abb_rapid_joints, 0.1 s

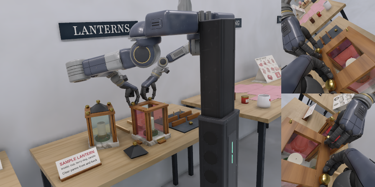R joints 62 92 -115 111 99 -31 -27, 403 -149 225, 0 0 -100, 42 91 0, 28, tips 15 25 124, 24 68 125, 6 68 125, -10 41 65, -22 39 58. L joints 27 79 -99 87 107 -54 -50, 422 -20 226, 0 0 -100, 20 98 0, 27, tips 15 -26 125, 23 -68 125, 7 -68 125, -10 -41 65, -22 -40 58. Torso joints 692. Base. Camera -525 884 591, 68 -70 -23, -73 -68 -8
T_ROB_R: MoveAbsJ [61.8,92.1,-114.7,111.2,99.5,-31.3,-26.5], vmax, fine, tool0;
T_ROB_R: g_MoveTo 27.6;
T_ROB_R: Set_thumb [15.3,25.2,124.0];
T_ROB_R: Set_index [23.6,67.8,125.1];
T_ROB_R: Set_middle [6.3,67.9,125.0];
T_ROB_R: Set_ring [-9.9,40.9,65.1];
T_ROB_R: Set_little [-21.8,39.3,58.4];
T_ROB_L: MoveAbsJ [26.7,79.0,-98.7,87.2,107.3,-54.1,-50.4], vmax, fine, tool0;
T_ROB_L: g_MoveTo 26.9;
T_ROB_L: Set_thumb [14.9,-25.8,124.7];
T_ROB_L: Set_index [23.4,-67.5,125.4];
T_ROB_L: Set_middle [6.6,-67.9,125.3];
T_ROB_L: Set_ring [-9.8,-40.9,64.7];
T_ROB_L: Set_little [-21.8,-39.8,57.9];
Set_torso [692.3];
Set_base [0.0,0.0,0.0];

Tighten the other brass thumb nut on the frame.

T_ROB_R: MoveAbsJ [60.7,86.6,-109.1,104.5,111.3,-45.2,-52.2], vmax, fine, tool0;
T_ROB_R: g_MoveTo 27.8;
T_ROB_R: Set_thumb [15.4,25.4,124.0];
T_ROB_R: Set_index [23.5,67.8,125.1];
T_ROB_R: Set_middle [6.3,68.0,124.9];
T_ROB_R: Set_ring [-9.9,40.1,65.4];
T_ROB_R: Set_little [-20.8,39.3,59.4];
T_ROB_L: MoveAbsJ [29.1,83.9,-105.2,94.8,98.9,-41.0,-27.1], vmax, fine, tool0;
T_ROB_L: g_MoveTo 26.7;
T_ROB_L: Set_thumb [14.8,-26.0,124.7];
T_ROB_L: Set_index [23.3,-67.5,125.4];
T_ROB_L: Set_middle [6.6,-68.0,125.2];
T_ROB_L: Set_ring [-9.8,-40.6,64.8];
T_ROB_L: Set_little [-20.8,-39.8,58.9];
Set_torso [693.8];
